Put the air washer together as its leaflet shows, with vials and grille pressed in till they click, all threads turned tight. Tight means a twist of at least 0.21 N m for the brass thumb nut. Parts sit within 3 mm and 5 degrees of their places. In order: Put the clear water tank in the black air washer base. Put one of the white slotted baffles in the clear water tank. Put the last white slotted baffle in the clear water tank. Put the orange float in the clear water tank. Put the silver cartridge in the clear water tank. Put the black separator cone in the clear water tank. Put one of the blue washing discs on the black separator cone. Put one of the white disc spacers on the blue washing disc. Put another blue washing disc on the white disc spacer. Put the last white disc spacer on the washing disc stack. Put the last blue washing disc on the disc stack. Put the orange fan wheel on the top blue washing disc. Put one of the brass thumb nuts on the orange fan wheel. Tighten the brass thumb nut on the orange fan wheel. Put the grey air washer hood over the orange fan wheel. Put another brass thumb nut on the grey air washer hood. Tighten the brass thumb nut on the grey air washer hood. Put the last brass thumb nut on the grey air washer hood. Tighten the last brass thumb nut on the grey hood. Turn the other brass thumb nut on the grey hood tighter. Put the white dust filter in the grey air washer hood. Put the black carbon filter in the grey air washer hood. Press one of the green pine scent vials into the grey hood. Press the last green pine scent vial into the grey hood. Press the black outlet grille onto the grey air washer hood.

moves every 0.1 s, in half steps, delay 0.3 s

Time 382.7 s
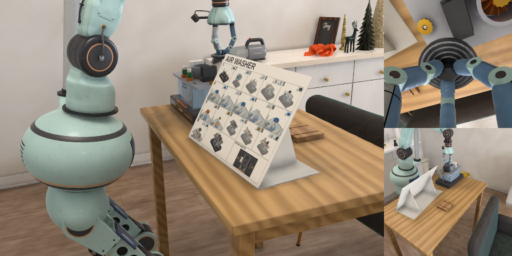C519 R524555624500600499556501583014t500485646i514508646m487507646e460458577

R453544550
R473554530
R490542513
R498524504
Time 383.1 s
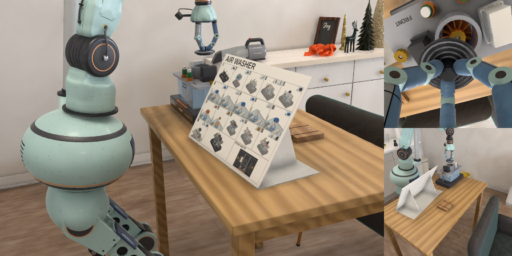C519 R510555639500600499556501583014t500485646i514508646m487507646e457457580

R500510500t500512494i486491491m515491491
Rt500510495i488492493m512493493
hold
hold
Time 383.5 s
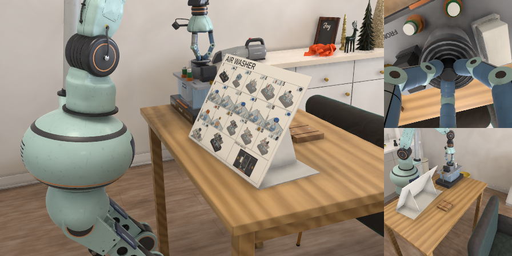C519 R508563641499600499556501583014t500485646i514508646m487507646e458459584

R499502498
R499506498501500502500
R499508498
R500508500
R500508500
R500510500
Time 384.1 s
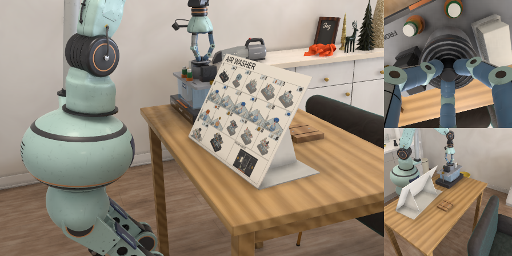C519 R508564641499600500556501583014t500485646i514508646m487507646e459459584

R500510500
R500508500
R500506500t500511495i487492493m513492493
R500500500t500510495i488492493m512492493
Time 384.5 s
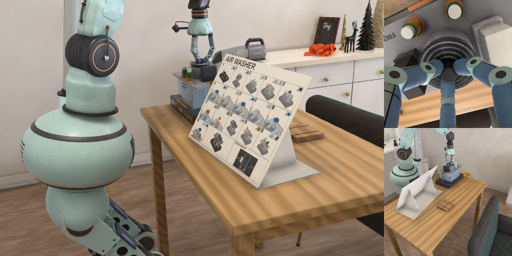C519 R508566641498600500556501583014t500485646i514508646m487507646e459459585

Rt500512494i486491492m514491492
hold
hold
hold
hold
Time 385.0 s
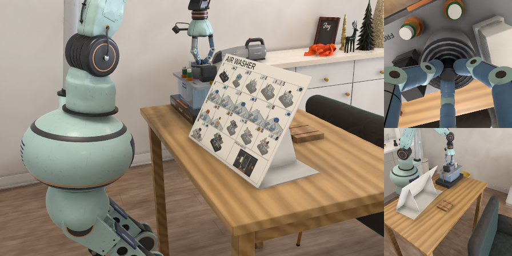C519 R508567641499600500556501583014t500485646i514508646m487507646e459460585

R500502500t500511495i487492493m513492493
R500508500
R500516500
R500524500t500512494i486491492m514492492
R500528500t500513494i484491491m517491490
Rt500514493i483490490m519490489
hold
R498516501
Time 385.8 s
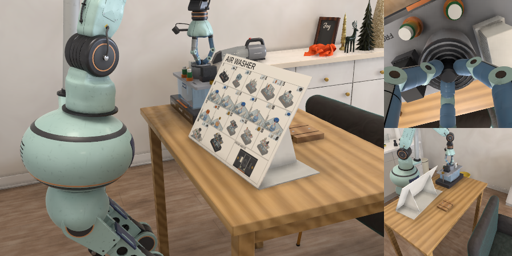C519 R508568641499600500556501583014t500486646i514508646m487507646e460460585

R498508501
R500500500
R500494500
hold
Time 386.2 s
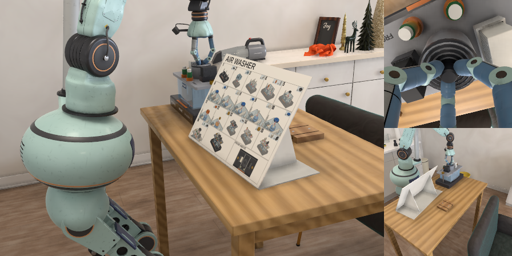C519 R508568641499600500556501583014t500486645i514508645m487507645e460460585

Rt500513494i484491491m517490490
Rt500514493i482490490m518489489
hold
Rt500511495i487492493m514492492
Rt500504499i495497498m505497498
Rt500499500i501501500m499501500
Rt500497500i503502500m497502500
Rt500495499i504502499m496502499
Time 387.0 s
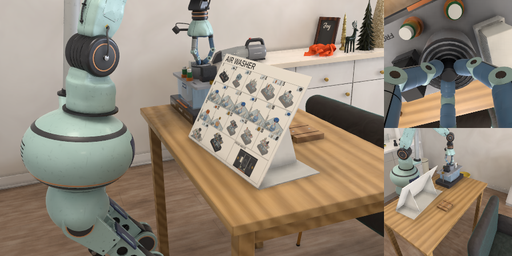C519 R508567641499600500556501583014t500485646i514508646m487507646e460460585

Rt500485499i512507499m488507499
Rt500488500i509505500m489506500
Rm492505501
Ri502501501
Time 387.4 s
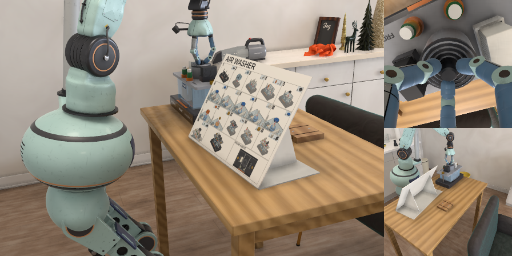C519 R508567641499600500556501583023t500481646i517510646m484509646e459459585

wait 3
R500498500
R500488500
R500474500
R499450498
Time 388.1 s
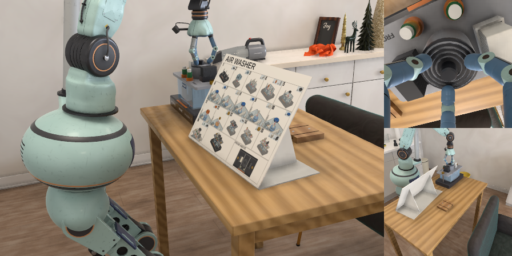C519 R508567641499600500556501583043t500470646i526515647m474515647e459459585

R494428495
R481416481
R469412468502500499500
R463422460500500497500
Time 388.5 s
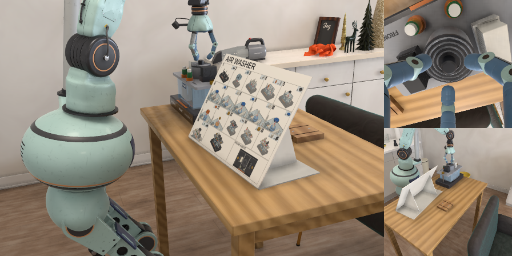C519 R508561641499600500556501583043t500470646i526515647m474515647e458458583

R464438462
R475470473
R484496485
R494506495
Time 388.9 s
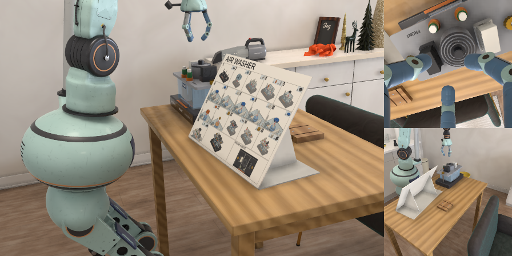C519 R502543635500600501556499583043t500470646i526515647m474515647e448453572

R499504498
hold
R500500500
hold
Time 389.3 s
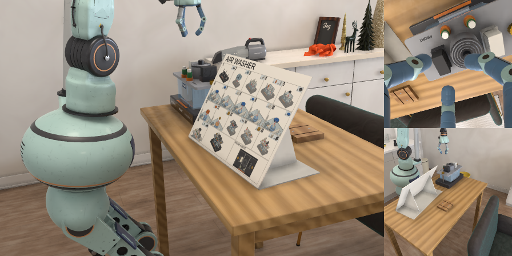C519 R498539631500600500556500583043t500470646i526515647m474515647e444451567

hold
hold
hold
hold
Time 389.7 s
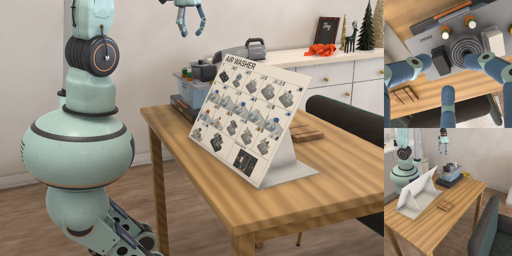C519 R498539631500600500556500583043t500470646i526515647m474515647e444451567

hold
hold
hold
hold
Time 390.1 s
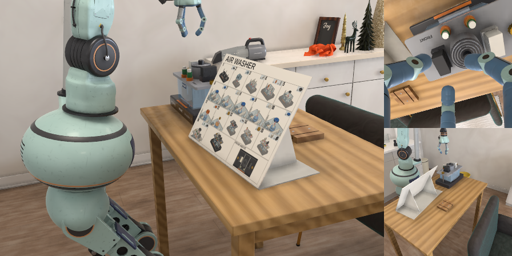C519 R498539631500600500556500583043t500470646i526515647m474515647e444451567

done
